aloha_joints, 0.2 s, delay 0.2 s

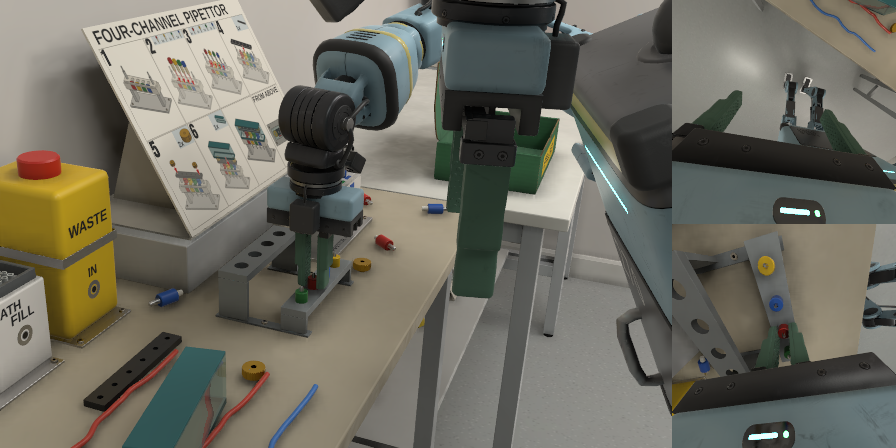R joints 133 53 -118 119 -87 74 -13, 438 -255 52, 0 -1 -100, -97 25 0, 14. L joints 7 129 60 129 -40 90 -114, 291 222 325, 0 0 -100, 0 -100 0, 110. Torso joints 414. Base. Camera 330 660 502, 8 -92 -38, -99 -10 4
[0.129, 2.249, 1.054, 2.249, -0.696, 1.574, -1.989, 1.00, 2.320, 0.925, -2.053, 2.071, -1.527, 1.284, -0.223, 0.13, 0.414, 0.000, 0.000, 0.000]

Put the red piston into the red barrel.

[0.128, 2.249, 1.053, 2.249, -0.696, 1.573, -1.989, 1.00, 2.491, 0.939, -1.982, 2.062, -1.343, 1.432, -0.270, 0.00, 0.414, 0.000, 0.000, 0.000]
